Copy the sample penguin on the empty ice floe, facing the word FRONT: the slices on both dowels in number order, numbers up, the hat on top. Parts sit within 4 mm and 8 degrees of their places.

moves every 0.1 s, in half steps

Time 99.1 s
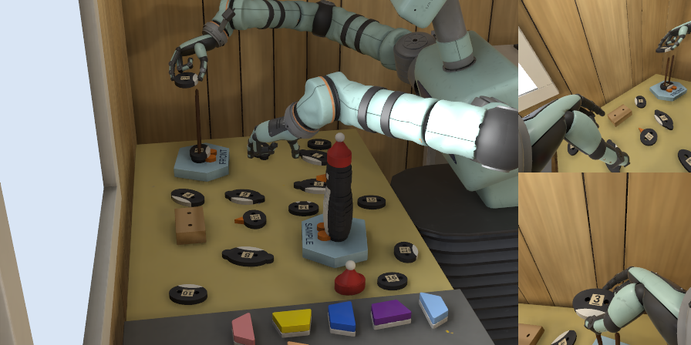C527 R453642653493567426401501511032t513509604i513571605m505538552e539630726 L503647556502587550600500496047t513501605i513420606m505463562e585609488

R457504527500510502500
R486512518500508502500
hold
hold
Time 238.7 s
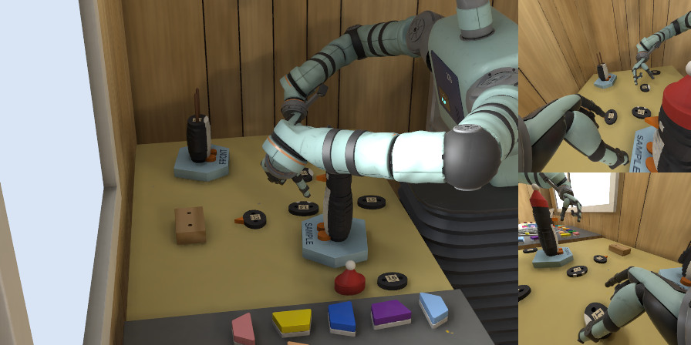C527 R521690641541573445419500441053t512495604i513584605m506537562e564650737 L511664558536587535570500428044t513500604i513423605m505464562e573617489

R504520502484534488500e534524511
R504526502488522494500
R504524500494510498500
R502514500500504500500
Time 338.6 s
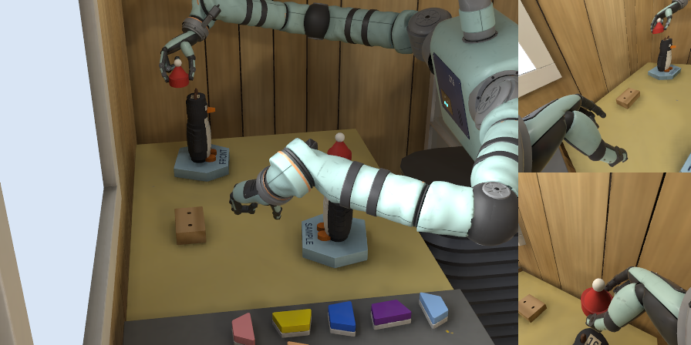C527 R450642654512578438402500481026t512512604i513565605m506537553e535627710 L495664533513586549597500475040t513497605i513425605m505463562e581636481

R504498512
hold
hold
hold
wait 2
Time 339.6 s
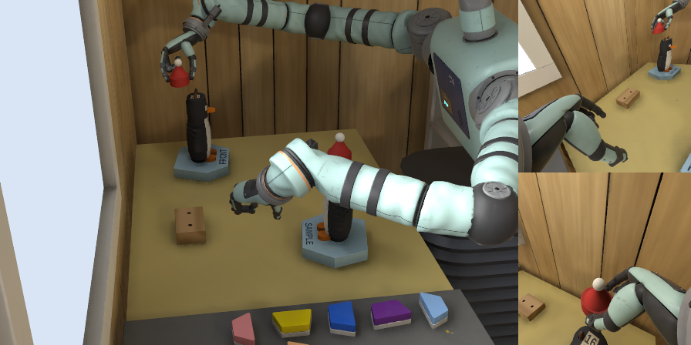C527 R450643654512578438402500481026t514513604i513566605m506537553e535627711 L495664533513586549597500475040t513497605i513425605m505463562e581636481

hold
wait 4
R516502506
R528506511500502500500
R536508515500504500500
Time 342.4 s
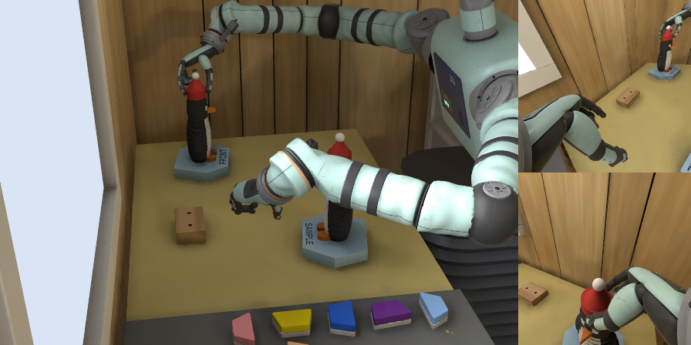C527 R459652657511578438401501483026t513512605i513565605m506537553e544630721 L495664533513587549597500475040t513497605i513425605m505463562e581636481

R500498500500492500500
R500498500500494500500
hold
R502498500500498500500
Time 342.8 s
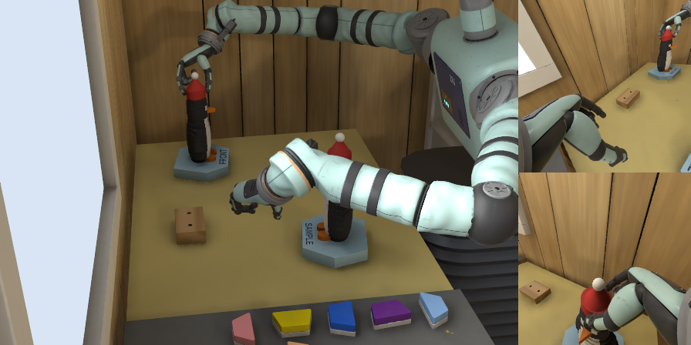C527 R459652657513578439402501480026t514512605i513565605m506537553e543631719 L495664533513586549597500475040t513497605i513425605m505463562e581636481

hold
hold
Rt499512498
hold
hold
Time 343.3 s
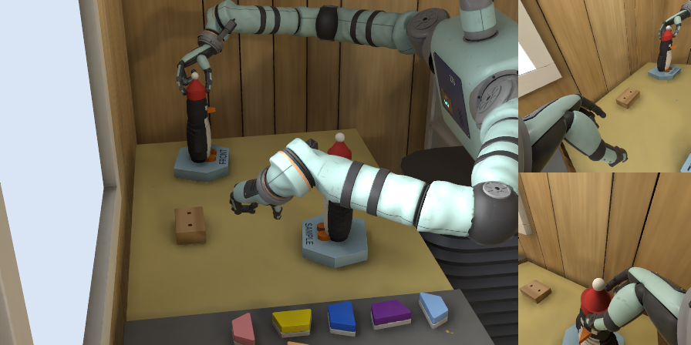C527 R459652657514578439402501479026t513512604i513565605m506537553e542631719 L495664533513586549597500475040t513497605i513425605m505463562e581636481

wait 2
R502500500t500509499i501491499
Rt500503500i500497500
Rt500499500i500501500
Rt500499500i500501500
R502498500t500499500i500502500
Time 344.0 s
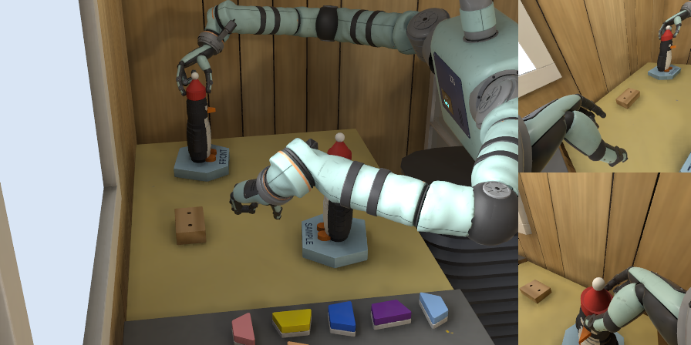C527 R459652657514578439402501479029t514510604i513567605m506537553e542631719 L495664533513586549597500475040t513497605i513425605m505463562e581636481

Rt500498500i500502500
Rt500495500i500505500m500500501
Rt500490500i500510500m500499505
R502494504t500488500i500512500m500498506
R502490508t499491500m500499506
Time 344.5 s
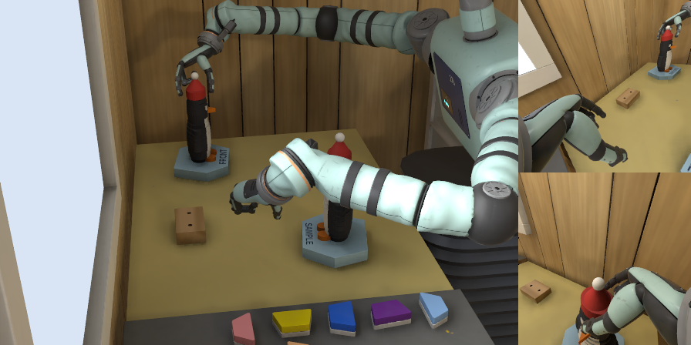C527 R459652658514578439402501479043t513501605i513577605m506536557e542631719 L495664533513586549597500475040t513497605i513425605m505463562e581636481

R500482520m500500505
R495472534
R493462548
R491458554
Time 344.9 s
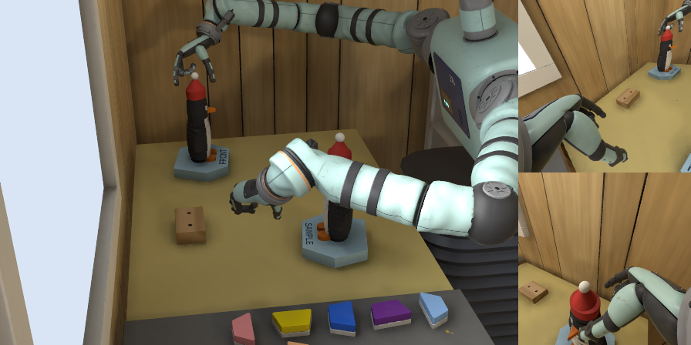C527 R458647665514578439402501479050t513496605i513581605m506536562e543629720 L495664533513586549597500475040t513497605i513425605m505463562e581636481

R493466554
R495478552
R497498552
R499516550500500502500
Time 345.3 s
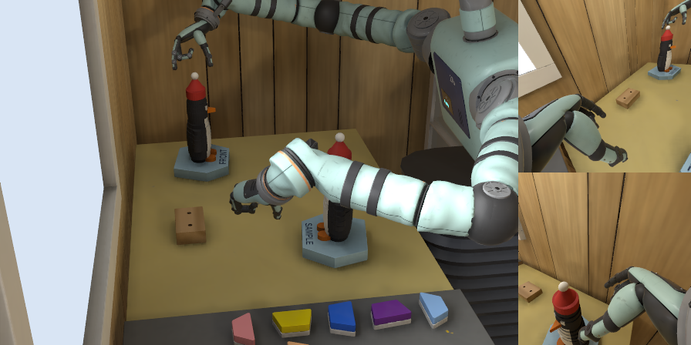C527 R456643676514578439402501479050t513496605i513581605m506536562e543627721 L495664533513586549597500475040t513497605i513425605m505463562e581636481

R499520542
R501514532
R502506516
hold
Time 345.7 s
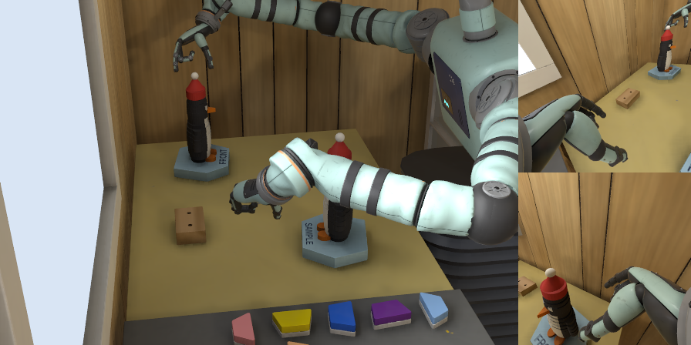C527 R456647683513578439402500479050t513496605i513581605m506536562e544629721 L495664533513587548597500475040t513497605i513425605m505463562e581636481

R504498500
hold
hold
hold
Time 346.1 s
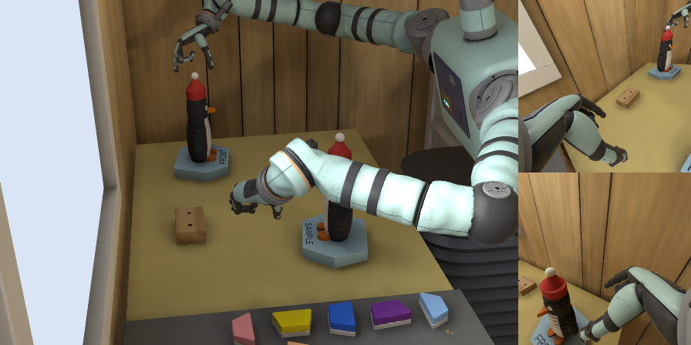C527 R456647683513578439402500479050t513496605i513581605m506536562e544629722 L495664533513587549597500475040t513497605i513425605m505463562e581636481

hold
hold
hold
hold
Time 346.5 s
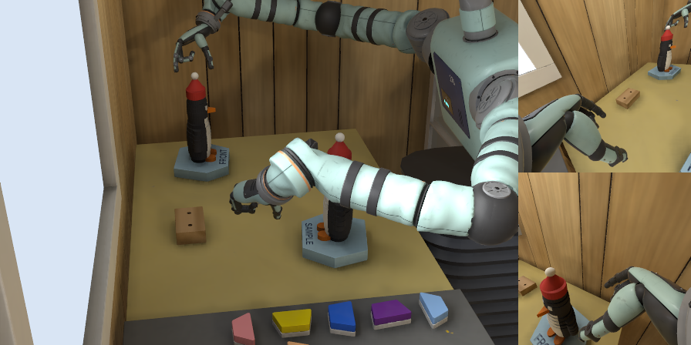C527 R456647683513578439402500479050t513496605i513581605m506536562e544629722 L495664533513587549597500475040t513497605i513425605m505463562e581636481

hold
hold
hold
hold
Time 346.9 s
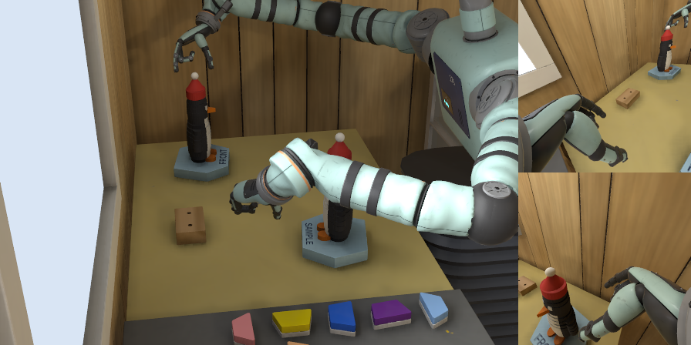C527 R456647683513578439402500479050t513496605i513581605m506536562e544629722 L495664533513587549597500475040t513497605i513425605m505463562e581636481

done
